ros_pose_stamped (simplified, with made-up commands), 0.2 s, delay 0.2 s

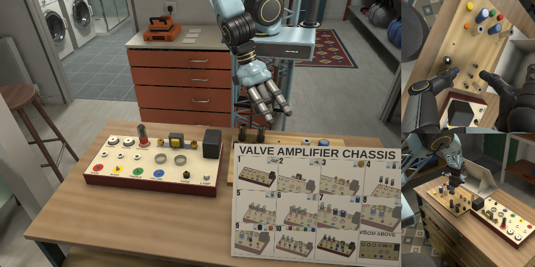R 548 77 184, 14 37 -92, 79 51 32, 51, tips 0 -38 176, 30 124 157, 0 36 178, -30 124 157. Base. Camera 1363 160 708, -74 -29 -61, -33 94 -5
pose: {position: {x: 0.5481, y: 0.0772, z: 0.1836}, orientation: {x: -0.451, y: -0.869, z: -0.200, w: 0.026}}
gripper: {position: 0.0509}
thumb: {thumb_x: 0.0000, thumb_y: -0.0383, thumb_z: 0.1756}
index: {index_x: 0.0303, index_y: 0.1244, index_z: 0.1570}
middle: {middle_x: 0.0000, middle_y: 0.0359, middle_z: 0.1779}
ring: {ring_x: -0.0303, ring_y: 0.1243, ring_z: 0.1573}
base: {forward: 0.0000, left: 0.0000, turn_left: 0.000}

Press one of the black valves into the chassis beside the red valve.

pose: {position: {x: 0.5249, y: 0.0787, z: 0.1911}, orientation: {x: -0.381, y: -0.917, z: -0.119, w: 0.012}}
gripper: {position: 0.0510}
thumb: {thumb_x: 0.0000, thumb_y: -0.0384, thumb_z: 0.1755}
index: {index_x: 0.0303, index_y: 0.1247, index_z: 0.1567}
middle: {middle_x: 0.0000, middle_y: 0.0360, middle_z: 0.1778}
ring: {ring_x: -0.0303, ring_y: 0.1235, ring_z: 0.1574}
base: {forward: -0.0001, left: 0.0000, turn_left: 0.000}
